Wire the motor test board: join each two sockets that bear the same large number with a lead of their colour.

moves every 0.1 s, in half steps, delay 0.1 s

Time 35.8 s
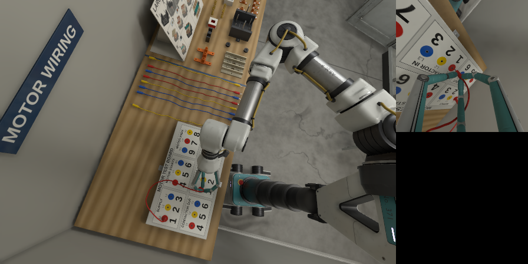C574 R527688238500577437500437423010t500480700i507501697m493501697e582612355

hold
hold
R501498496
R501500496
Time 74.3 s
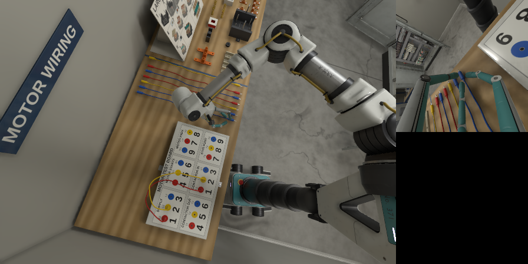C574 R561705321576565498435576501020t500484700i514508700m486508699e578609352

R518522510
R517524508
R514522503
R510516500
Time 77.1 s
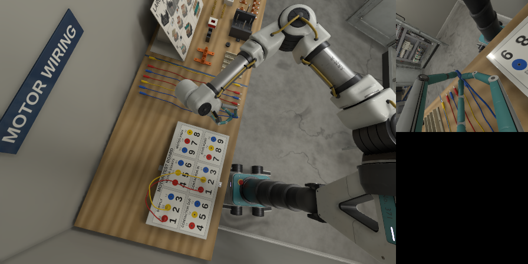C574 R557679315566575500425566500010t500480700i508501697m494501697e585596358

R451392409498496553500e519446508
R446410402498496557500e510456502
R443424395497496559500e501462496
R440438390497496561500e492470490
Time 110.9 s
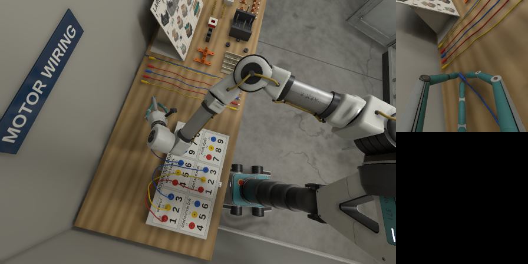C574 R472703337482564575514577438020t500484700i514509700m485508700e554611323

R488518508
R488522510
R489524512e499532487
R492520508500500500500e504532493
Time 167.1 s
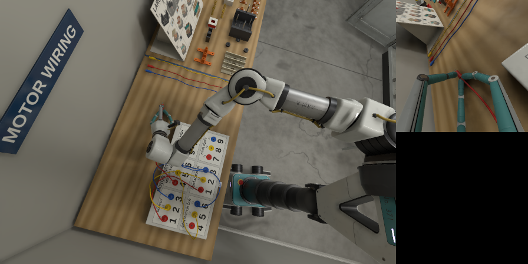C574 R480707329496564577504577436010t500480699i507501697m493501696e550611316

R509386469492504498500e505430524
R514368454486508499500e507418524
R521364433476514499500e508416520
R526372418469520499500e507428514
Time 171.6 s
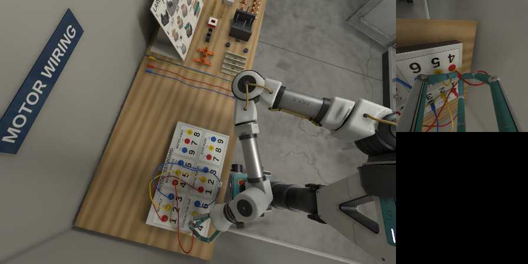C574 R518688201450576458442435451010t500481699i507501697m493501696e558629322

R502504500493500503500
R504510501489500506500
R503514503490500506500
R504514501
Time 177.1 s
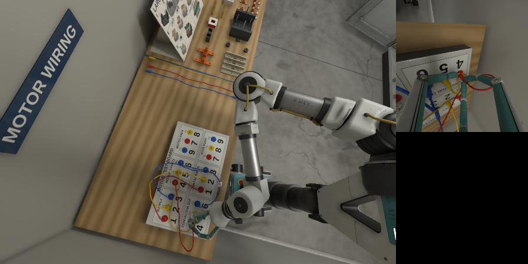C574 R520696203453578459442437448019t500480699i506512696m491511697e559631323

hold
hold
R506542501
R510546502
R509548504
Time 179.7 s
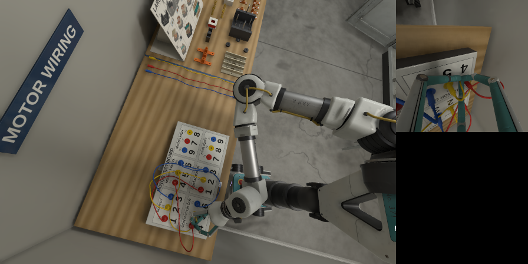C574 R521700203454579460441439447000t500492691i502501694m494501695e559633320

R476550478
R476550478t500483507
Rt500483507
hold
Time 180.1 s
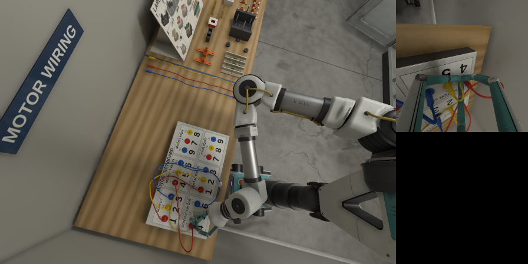C574 R520700203454579460441439447000t500491690i502500694m494500694e558634319

hold
R480550481
Rt500486507
hold
R480552481
R475556476
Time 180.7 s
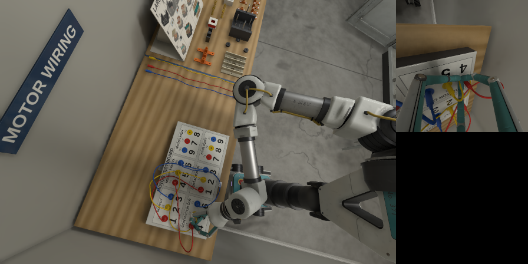C574 R520700202454579460441439447000t500491690i502500694m494499694e558634318

R469562473i493497498m507498499
R469562473t500488506i492495497
Ri493495498
R490506492500500498500
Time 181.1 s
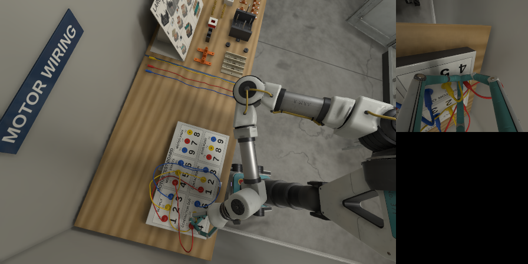C574 R520701202454579460441439447000t500490689i502498692m494497692e558634317

hold
hold
hold
hold
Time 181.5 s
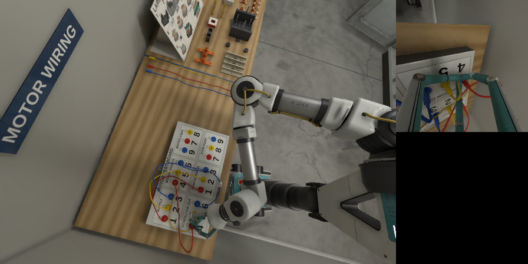C574 R519700202455580461441440446006t500487691i503495693m494494694e558633319

R493510492t500489508i502507504m501509504
R493506494t500499504i490500498m513502498
R495496497t500510500i476492490m526494490
R496488499t500517495i467485482m534489482
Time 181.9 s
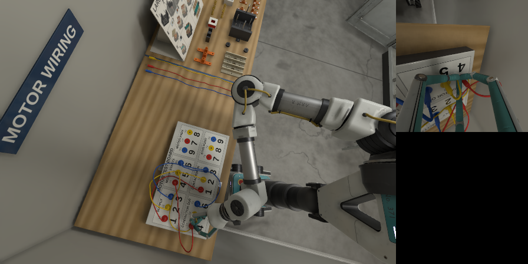C574 R520699202455580460440440446003t500488693i503497695m494495696e558633320

R501476504494500507500t500513497i472489486m530491486
R506464510489500512500t500509499i480493491m524495490e525500543
R511460515487500513500t500504501i486497496m518499494e532506548
R513462517487500513500t500501502i490499498m514501496e531502546
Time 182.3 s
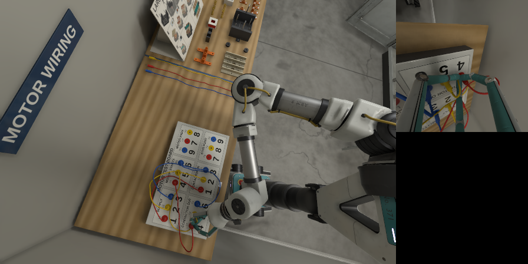C574 R520695203452576457443435449003t500487696i501497696m494496698e561633324

R513472515t500499501i492499498m511502497e523502536
R510480510t500500501i494500499m509502499
Rt500499501i495500499m508502499
R502494500t500499501i496501500m506502499
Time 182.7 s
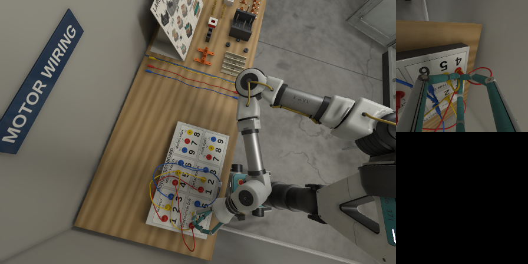C574 R521691205449573454446431452004t500484698i503499698m494498699e564633328

Rm506502499
R502498498i496500499
Rt500499500i496499499m505502499
Rt500501501i511508500m492509500
Rt500501501m491509500
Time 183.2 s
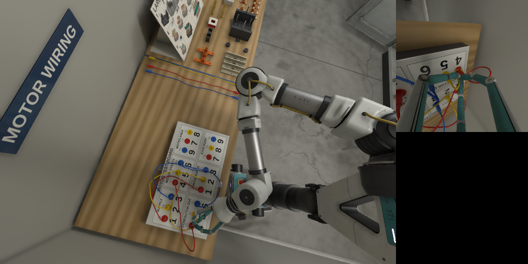C574 R521691205449573454446431452006t500482699i504501700m494500700e564633328

hold
Ri504502500
R501500496
hold
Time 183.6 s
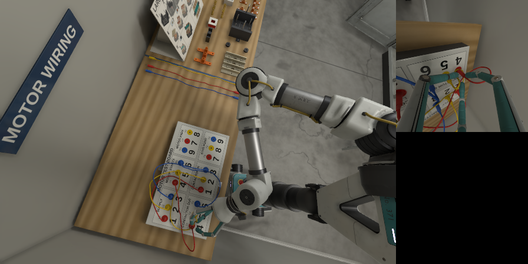C574 R521691205449573454446432452021t500483700i515508699m485509700e564633328

R498502491
R495504487503500497500
R491506484508500493500
R489504483508500492500
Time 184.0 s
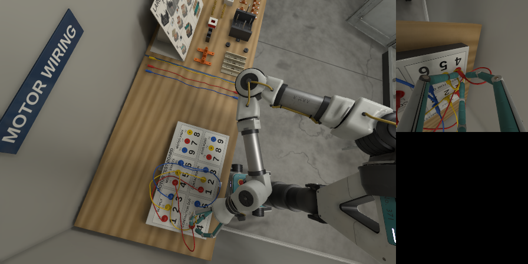C574 R520692203451575456444434450021t500483700i515508699m485509700e562633326

R491504486508500493500
R494502489t500500499
R495500493502500498500
hold
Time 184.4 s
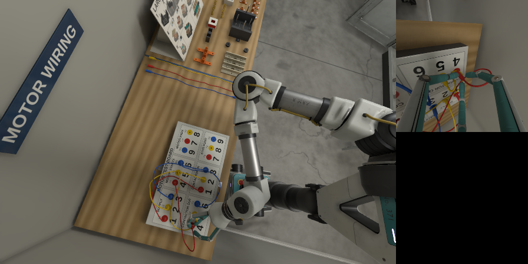C574 R519693202453577458442437449021t500483699i515508699m485509700e559631323

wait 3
R502500498
Rt500500501
R504502501
hold
hold
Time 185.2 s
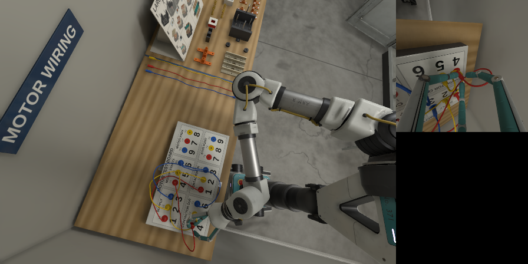C574 R519693202453577458442437449021t500483700i515508699m485509700e559631323

hold
hold
Rt500497499i479488491m521488491
hold
Rt500498500i481489491m519489491
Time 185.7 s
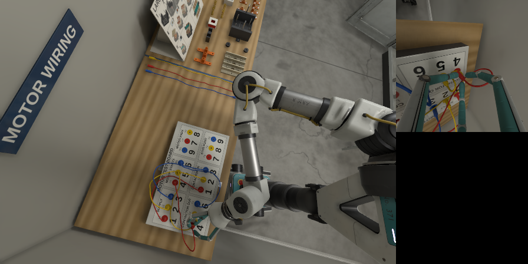C574 R519693202453577458442437449010t500481699i507503696m493503697e559631323

Ri478491489m522491489
Rm522492490
Ri479494491
Rm521495491
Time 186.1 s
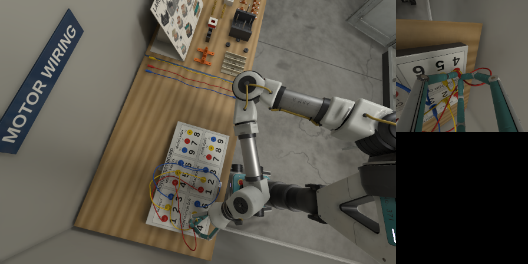C574 R519693202452577458442436449008t500480700i506499695m494499695e559631323

R502502498
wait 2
R502500498
R502498498
R502494498
R502490498
R502486498
R502480498
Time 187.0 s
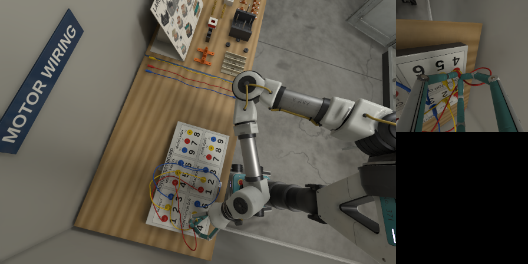C574 R518692202453577458442437449008t500480700i506499695m494499695e559631323

R504472499
R504466499
R504462499e493472505
R502462498
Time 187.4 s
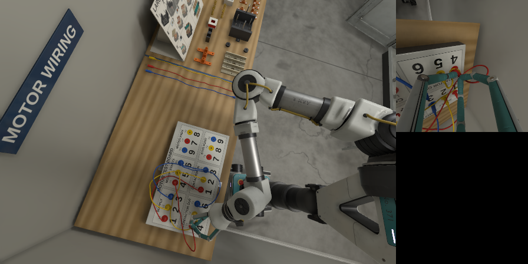C574 R519689202453577458442437449006t500480700i503497694m497497694e558628323

R500462498
R500472498
hold
hold
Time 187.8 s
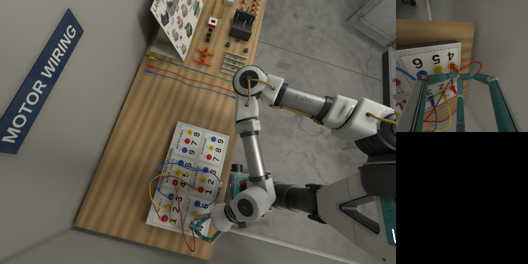C574 R519683202453577458442436449007t500480700i504497694m497496694e557624323

hold
Rt500503500i512512505m488512506
Rm487512506
R506498499t500502500
R512498501500502500500
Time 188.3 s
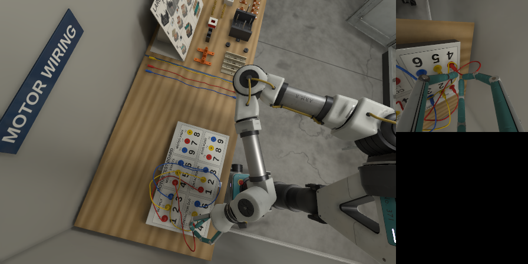C574 R519683202453577458442437449018t500483700i513507699m487506699e557624323

R520500500500512500500m499501500
R523504497500526500500
R522506493502544500500
R517506487502558500500i499500500m501501500e478548415
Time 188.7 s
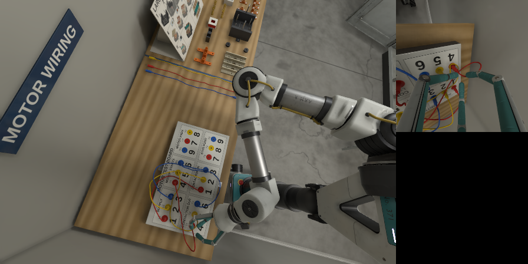C574 R521683203449577462438437454022t500483700i515509699m484508699e556629319

R516506485502566500500e476550396
R512506484500570500500e480550387
R510508484500570500500e489552385
R507510485500568500500e496550387
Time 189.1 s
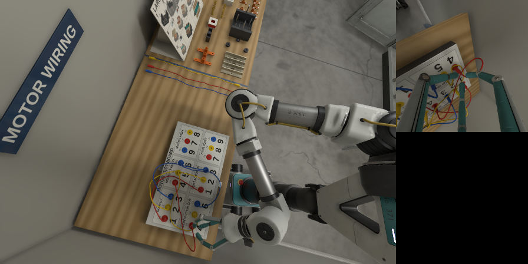C574 R523685202439578484425437481021t500483700i515509699m485509699e552637300

R505514485502558500500e503542402
R505516485502544500500
R505516487
R504514491500510502500
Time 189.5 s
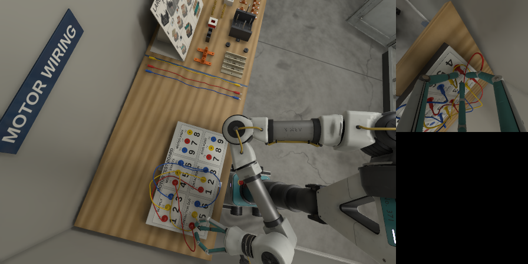C574 R523687201438578505422437506021t500483700i515509699m485509699e553644285

hold
R500504498
hold
hold
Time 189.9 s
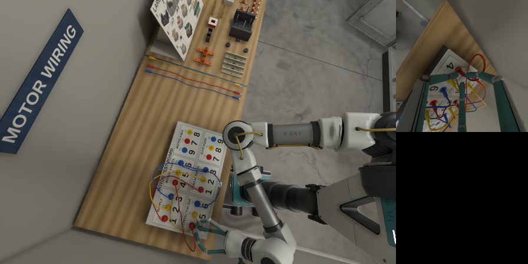C574 R523689201437578506423437508021t500483700i515509699m485509699e554645285

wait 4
R501496496
hold
hold
hold
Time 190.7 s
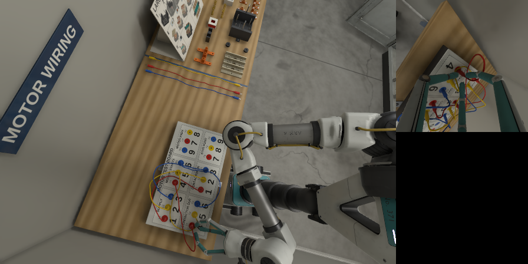C574 R523689201437578506423437508021t500483700i515509699m485509699e553645285

R500500498
R498504498
R493510496
R488514497
R484514497500502500500
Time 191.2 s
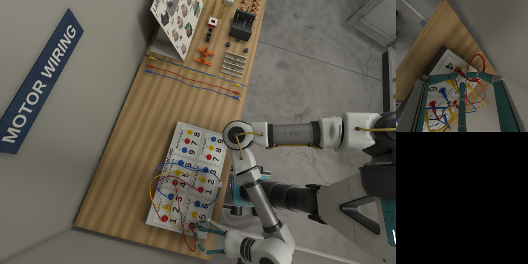C574 R522690201437578506423437508021t500483700i515509699m485509699e554645285

R484514497
R486510497
R492506498
R496502499
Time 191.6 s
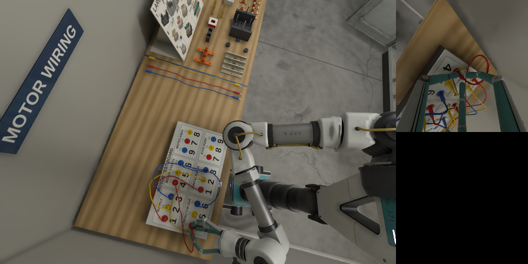C574 R519693200437578507423437508021t500483700i515509699m485509699e554645285

hold
R500500498
hold
hold
Rt500497500i479488491m521488491
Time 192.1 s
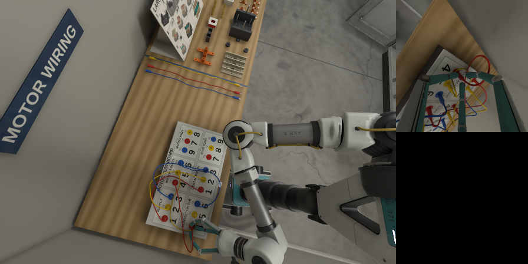C574 R519693201437578507423437508021t500483700i514508699m486509699e554645285

hold
Ri481488491m520488491
Ri479491490m521491490
hold
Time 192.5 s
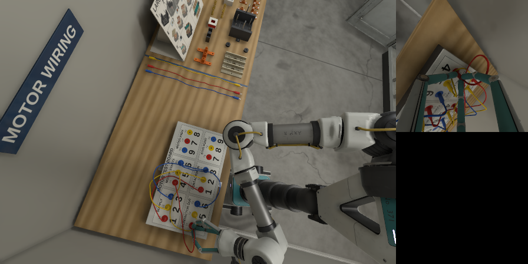C574 R519693201437577507423437509010t500480700i507499695m493500695e554645285

Ri479494490m521494490
R503502497502500498500
Ri479495491
hold
hold
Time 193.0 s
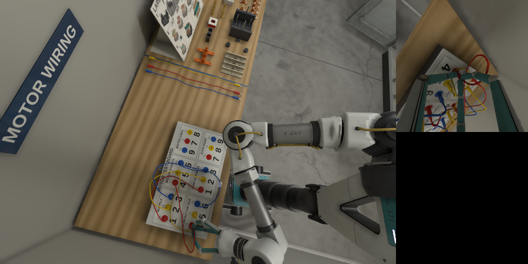C574 R518693201437578507423437508009t500480700i506499695m493500695e554645285

R504508499
R504512499
R504514501
hold
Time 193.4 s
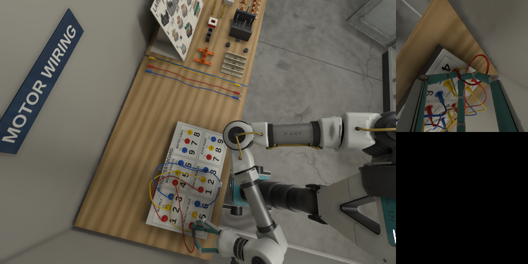C574 R519693201437577507423437508010t500480700i506500695m493501695e554645285

hold
hold
R502516500
R502522502e500500510
hold
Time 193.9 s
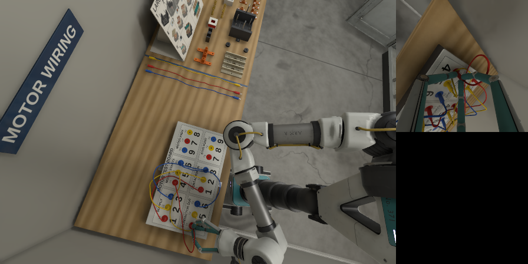C574 R519694201437577507423436508010t500480700i507501695m493502695e554645285

hold
R502518502m520491491
hold
hold
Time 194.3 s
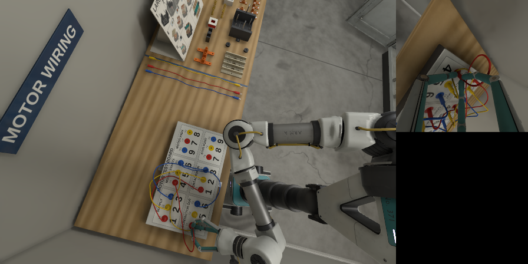C574 R518695201437577507423437508010t500480700i507502695m493502695e554645286

R502502498t500503500i507506505m492506505
R502496498t500505499i502503503m498503503
R502492498t500511496i493497499m507497499
R505488497t500507498i493496498m506496498
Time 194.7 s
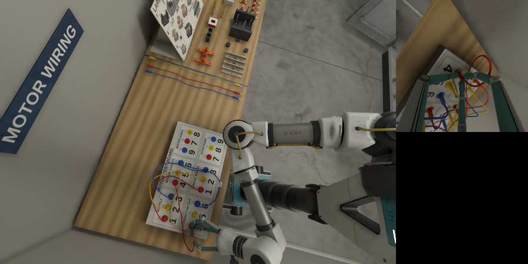C574 R518694201438578507423437508010t500486698i509505698m491505698e554645286

R515482497t500498501i506504502m494503502
R523468497t500494503i507506502m492506503
R527440498t500495502i508507502m492506503e489480493
R524414501i502502501m498502501e470440497
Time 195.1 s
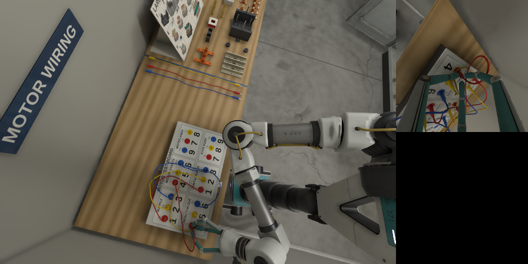C574 R521690201438578507423437508021t500483700i515509700m485509700e553644285

R509394525498500498500e454392523
R496394554500500492500i499499499m501499499e450354561
R497418598500500484500i499499499m501499499e465336611
R510448629499500475500e492334648
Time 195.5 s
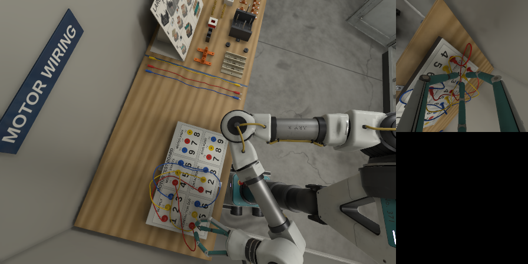C574 R522673209440580506420440508020t500483700i514509699m486508699e546623293

R524474649497500467500e527366676
R529486654497500458500t500501500e556414680
R532496651497500450500e579454679
R531500648496498446500e593472662
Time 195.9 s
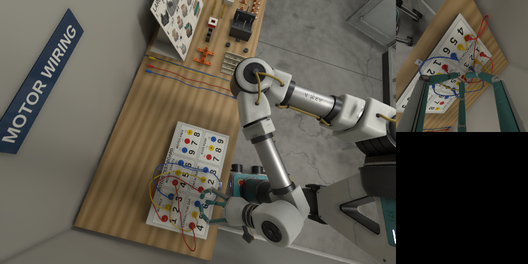C574 R527671235459591504409459509020t500484700i514508699m486508699e553605323

R531504646496498446500e602480648
R532504644496498446500e606480632
R532506644496498446500
R532510644498500444500
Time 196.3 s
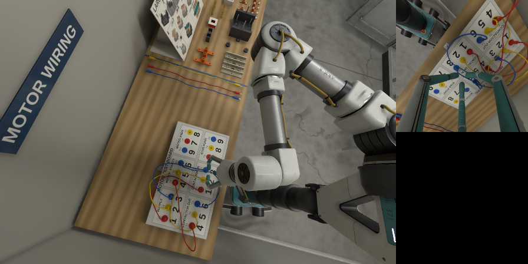C574 R536673264494600500400494508020t500484700i514508699m486508699e571601347

R532512644498500444500
R533514645498498444500
R533518645498498444500
R535520645498498444500e548502531
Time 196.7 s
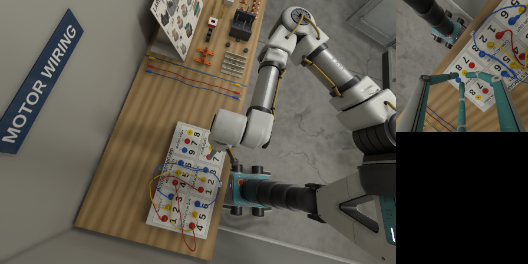C574 R544675289527596498404527507020t500484700i514508699m486508699e585601358

R535522645498498446500
R536524643498498446500
R538530644500498447500
R538534642499498449500e500506500
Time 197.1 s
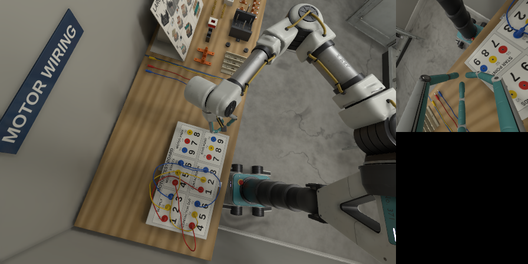C574 R551679311553585496415553505020t500484700i514508699m486508699e590603361

R540540642500496455500e496484499
R545544641500498461500e491466496
R549552638501498469500e493478496
R551562628501498478500
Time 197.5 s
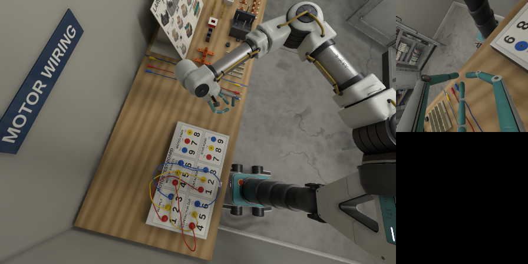C574 R559685336573569495432573504020t500484700i514508699m486508699e589599361

R551576602
R546582572503498495500
R535570536502498498500
R522550511
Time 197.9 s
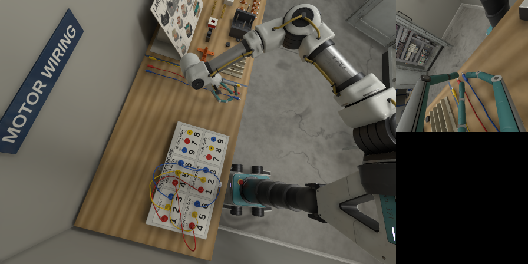C574 R568699351577564496436577504020t500484700i514508699m486508699e591604361

R511528498
R505512495
hold
hold
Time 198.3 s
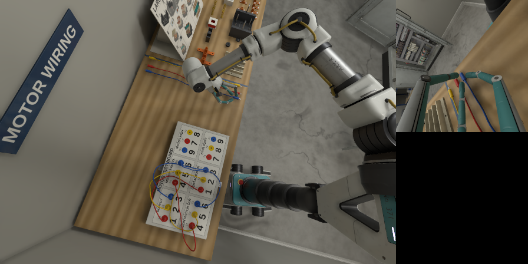C574 R569703351577564496436577503020t500484700i514508699m486508699e591606361

hold
R504500501
R505504503
R508512508
R512520509
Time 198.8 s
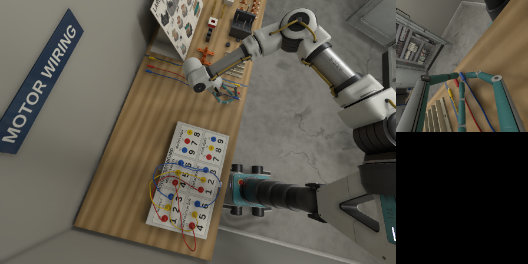C574 R569704352577564496436577503020t500484700i514508699m486508699e591606361

R514526509
R515526507500500502500
R512522503
R508514500e495504497
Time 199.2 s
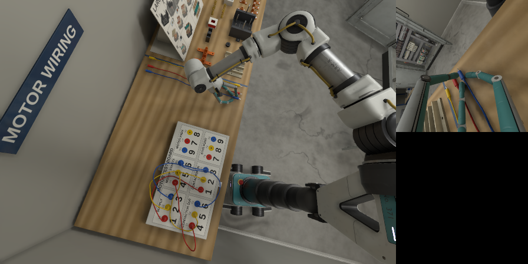C574 R571709354576565496436576503018t500484700i514506699m486506699e592608361

R507508497
Ri501503501
Ri501504502m499504502
Ri501505502m499505502
Ri502506502m499506502
Rt500496500i485494496m515494496
